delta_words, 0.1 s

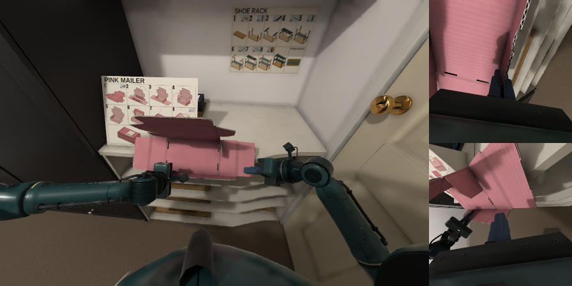R 120 406 330, -65 59 48, 73 66 18, 0. L -169 465 362, 6 66 75, -5 75 -66, 3. Base. Head -5 40. Camera 1197, 0 64 77, 100 0 0

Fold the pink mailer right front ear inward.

R left 12 down 54 near 17 tipaway 5 cw 1 tipright 1 L down 2 away 1 tipaway 0 close 3 B500500500
